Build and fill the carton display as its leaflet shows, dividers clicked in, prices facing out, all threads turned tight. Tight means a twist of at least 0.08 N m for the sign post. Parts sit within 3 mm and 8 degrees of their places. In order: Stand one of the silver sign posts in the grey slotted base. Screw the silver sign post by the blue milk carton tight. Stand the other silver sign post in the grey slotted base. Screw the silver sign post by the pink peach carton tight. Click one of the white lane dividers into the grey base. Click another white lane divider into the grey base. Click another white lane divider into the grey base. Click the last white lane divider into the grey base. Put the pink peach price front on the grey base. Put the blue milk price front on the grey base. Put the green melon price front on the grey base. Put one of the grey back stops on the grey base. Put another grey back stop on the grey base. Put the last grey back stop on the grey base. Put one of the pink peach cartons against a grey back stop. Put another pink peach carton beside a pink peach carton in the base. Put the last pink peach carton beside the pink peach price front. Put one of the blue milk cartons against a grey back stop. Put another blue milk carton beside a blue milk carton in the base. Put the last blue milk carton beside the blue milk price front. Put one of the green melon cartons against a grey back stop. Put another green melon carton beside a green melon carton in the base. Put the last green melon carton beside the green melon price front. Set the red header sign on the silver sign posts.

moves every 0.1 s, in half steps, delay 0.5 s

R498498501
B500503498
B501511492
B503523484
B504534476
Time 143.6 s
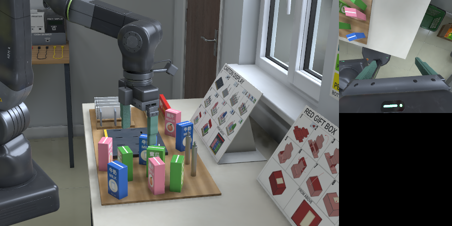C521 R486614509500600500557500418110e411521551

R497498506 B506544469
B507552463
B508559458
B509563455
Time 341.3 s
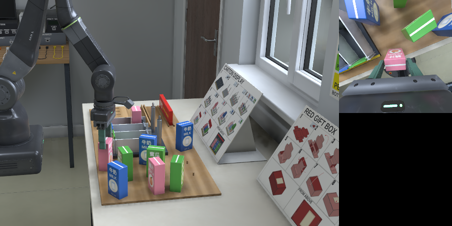C521 R451670617500600500487500401057e411529631

R497482499
R498462501
R499432503500496500500
R500406512500490500500
R504394532499486498500
R508396555499486498500
R513416584500484500500
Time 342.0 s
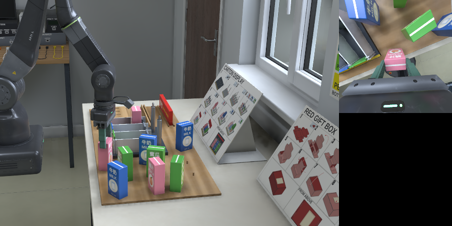C521 R451667617500600500487500401055e407527631

R519440607501484502500
R523466622501484502500
R522484630500482500500
R522496632502482499500
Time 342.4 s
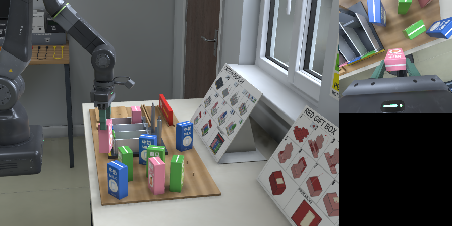C521 R451648622501600500494500400055e387521632

R523498634502484499500
R523500631503484501500
R520500626503486501500
R516500601502492499500
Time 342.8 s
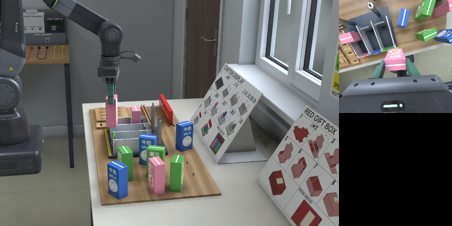C521 R455637645500600499506499400055e384520637

R511500572
R506500536
R501500511
hold
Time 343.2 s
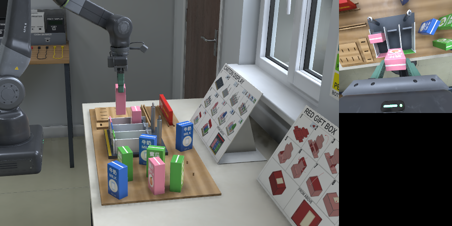C521 R460636673500600500518500402055e391523648

hold
R498524497
R498550497
R499570498
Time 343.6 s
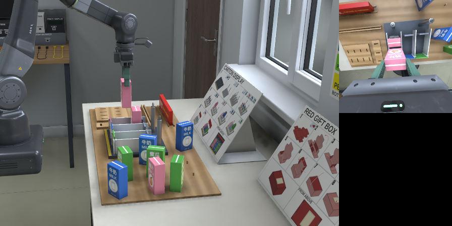C521 R462636686500600500520500402055e393525652

R499576498
R497578499
R497576499
R499566498
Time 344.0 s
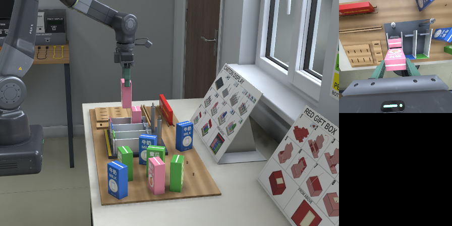C521 R462640685501600500520500402055e396526654

R498550497
R498526497
R497506499500500500500
hold
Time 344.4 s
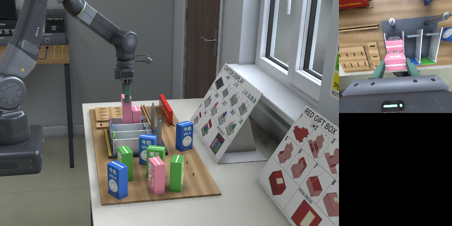C521 R462657686500600500520500402055e405531661

hold
R499498498
hold
hold
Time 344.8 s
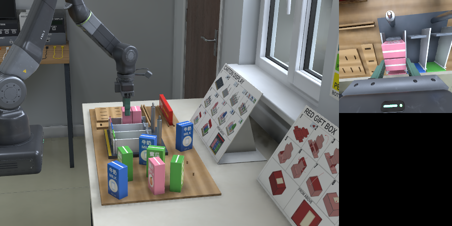C521 R462666685500600500520500402055e409534664

hold
R497498499500500500510
R497498499500500500508
hold
hold
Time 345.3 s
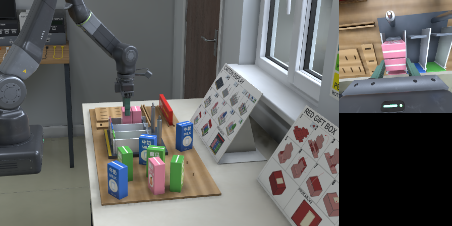C521 R462666685500600500520500402055e409534664

R499498498
R499478498
R500452496
R504444479500498500500
R511456457500496500500
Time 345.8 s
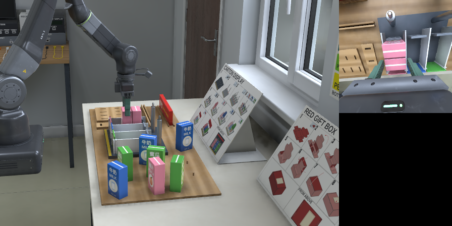C521 R462666686500600500520500402063e409534664

R523472423500494500500
R532482390500494500500
R538490371500494500500
R538494368500492500500
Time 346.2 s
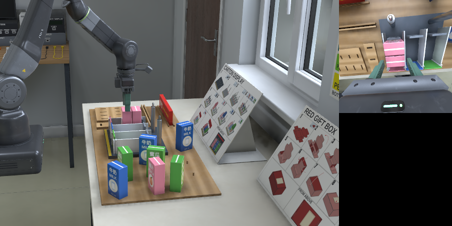C521 R463658684500600500521500402063e405531660

R539498370499492498500
R539498370497492499500
R539500370497492499500
R540500367499492498500
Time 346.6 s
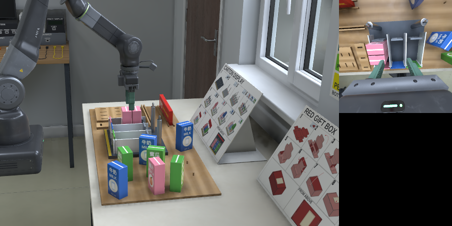C521 R468654667500600500524500403063e405529653

R540500367500492500500
R541498369497492499500
R539502370497492499500
R539504370497494499500
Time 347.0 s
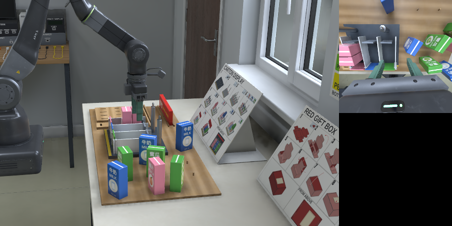C521 R478654635500600501531501405063e412530639

R539512373497494499500
R535520379499494498500
R527530409
R515536446
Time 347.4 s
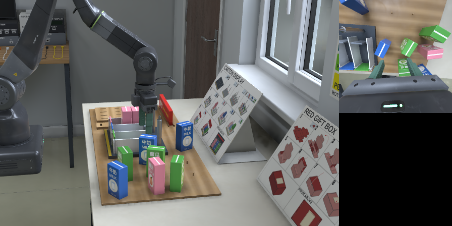C521 R487654607500600501536501407063e420534626

R506524478
R502508495
hold
hold
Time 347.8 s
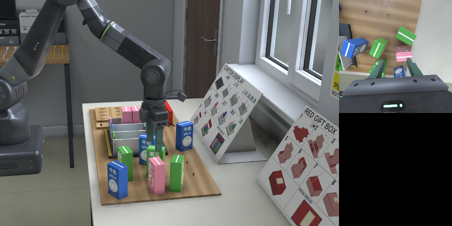C521 R495658583500600501540501408063e429542614

hold
hold
R497498504
hold
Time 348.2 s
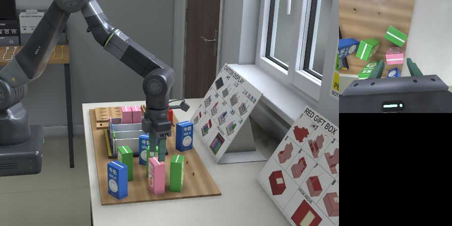C521 R496662579501600500540500408063e432544612

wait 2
R497516502
R497532502
R497538504
R497532502
R497518502
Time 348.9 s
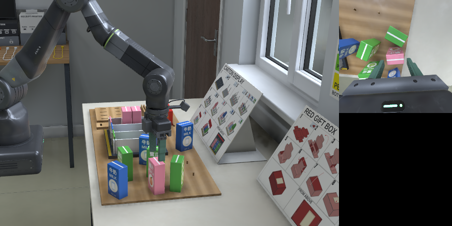C521 R496662580501600500540500408063e432544612

hold
hold
R498498501
R498498501500500500482
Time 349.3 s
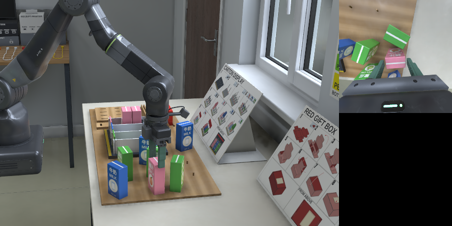C521 R496668580500600500540500408063e434546612

hold
hold
hold
hold
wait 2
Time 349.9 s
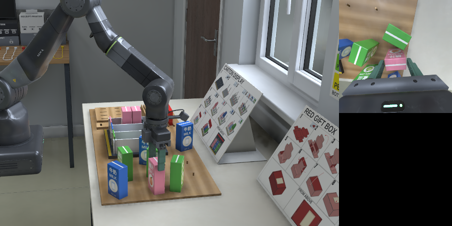C521 R496670580500600500540500408063e436547611

hold
R498482501
R498460501
R496430505500502500500
R493406513500504500500
R487392530500506500500
R477394552500506500500
R466414579500506500500
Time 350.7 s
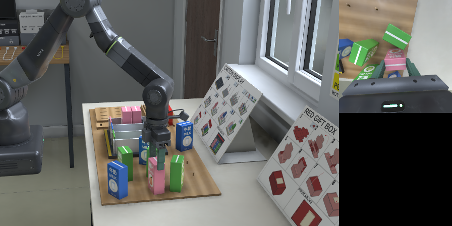C521 R496668580500600500540500408055e434546612

R457438600500506500500
R453464616500506500500
R449482622500506500500
R448494623501506502500
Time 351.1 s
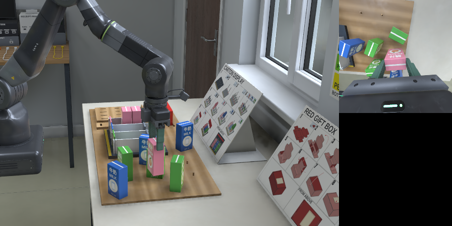C521 R494651583500600501537500407055e425539615

R448496623501508502500
R448498623500508500500
R446498624502506499500
R448498623502506499500
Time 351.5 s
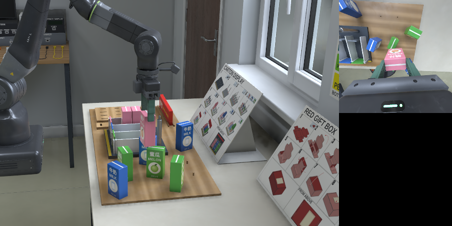C521 R486637603501600500533500406055e411529625

R448498623503506501500
R449500625501506502500
R449500625500506500500
R449498622502506499500
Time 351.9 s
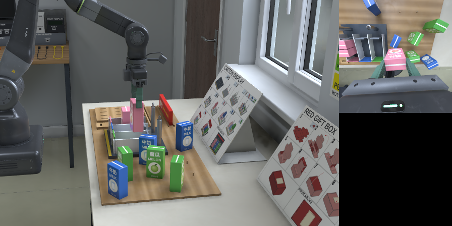C521 R474636632500600499527499404055e397524636

R452498614503504501500
R461500593
R473500566
R486498533
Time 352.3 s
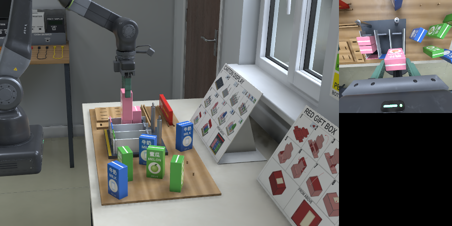C521 R463636659500600499523499403055e390522643

R496498509
hold
hold
R500498500
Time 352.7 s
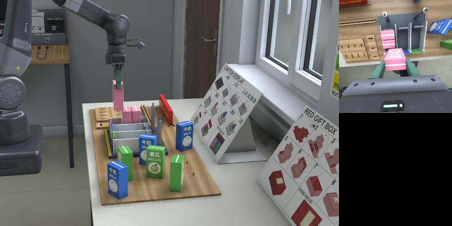C521 R453636681500600500521500402055e387522649

hold
R499498498
R500498496
hold
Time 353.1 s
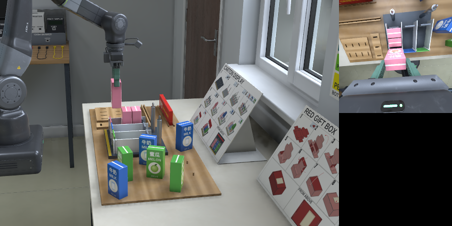C521 R453636684500600500521500402055e387522649

R499498498
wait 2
R499524498
R499550498
R500568500
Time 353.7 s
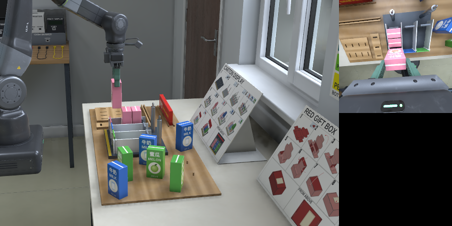C521 R453637684500600500521500402055e387523649

R499574498
R499578498
R499578498
R499566498
R496550497
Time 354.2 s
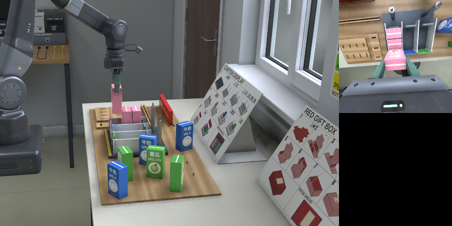C521 R453644684500600500521500402055e390524651

R497526499
hold
R499500498
hold
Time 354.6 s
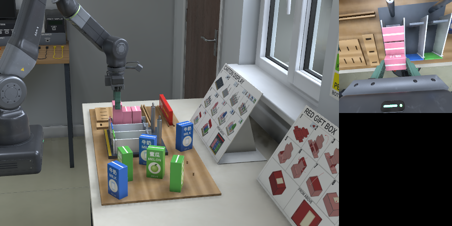C521 R453661684500600500521500402055e399529660

R499498498
hold
hold
hold
R499500498500500500510
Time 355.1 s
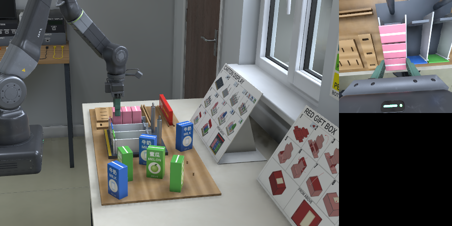C521 R453666684500600500521500402055e404532663

R499500498500500500508
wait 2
R499496498
R499476498
R499452498
R506446483500490500500
R520456461500474500500
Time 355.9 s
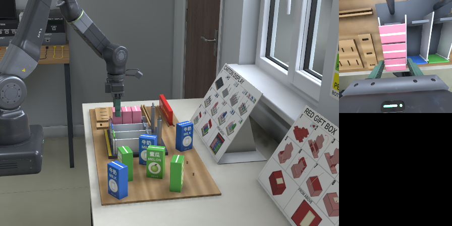C521 R453666684500600500521500402064e404532663

R540470432500456500500
R556482404500442500500
R565490388499434498500
R568496384499432498500
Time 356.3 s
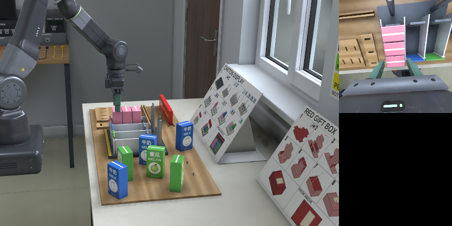C521 R453658683500600500523500403063e399528659

R567500382499432498500
R568502384499430498500
R567512387497432499500
R561522392497438499500
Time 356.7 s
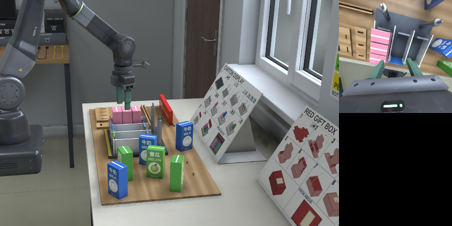C521 R465654664500600501559501419063e403528650

R546532419497460499500
R527536450499484498500
R512526480
R503510494
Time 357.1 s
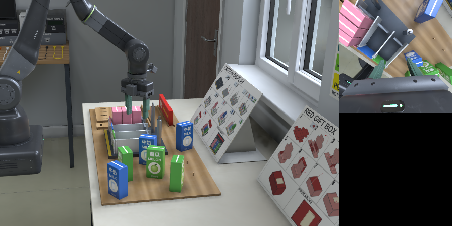C521 R479655640500600501591500459063e414531641

hold
hold
hold
hold
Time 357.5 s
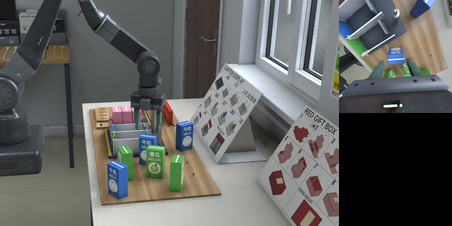C521 R486662627500600501597500476063e423536636

R497498502
hold
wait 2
R497516499
R496534500
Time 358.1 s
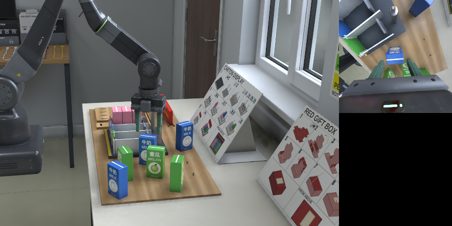C521 R487662627500600500597500476063e423536636

R496540500
R498532501
R498518501
hold
R497498499
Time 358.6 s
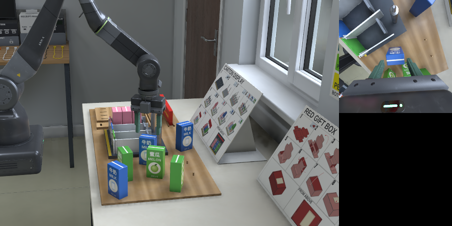C521 R486664627500600500597500476063e424536636

hold
hold
hold
R498498501500500500482
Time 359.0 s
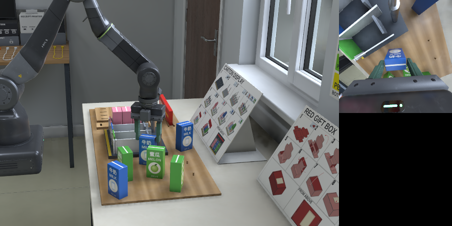C521 R486670628500600500597500476063e428540637

hold
hold
hold
hold
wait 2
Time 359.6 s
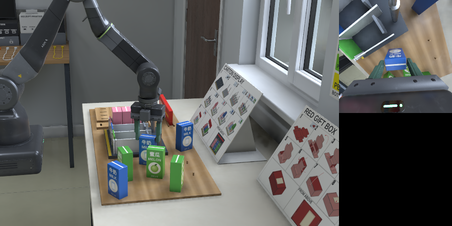C521 R486670628500600500597500476061e428540637

hold
R497482499
R497464499500504500500
R497438504500518500500
R496424509500534500500
R493418525500546500500
R489426541500552500500
R482442563500558500500
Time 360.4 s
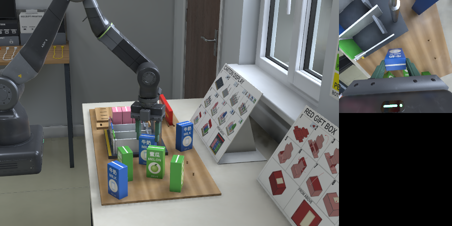C521 R486668628500600500597500475055e426538637

R478458579500562500500
R474476593500564500500
R472490598500566500500
R471496599502568499500
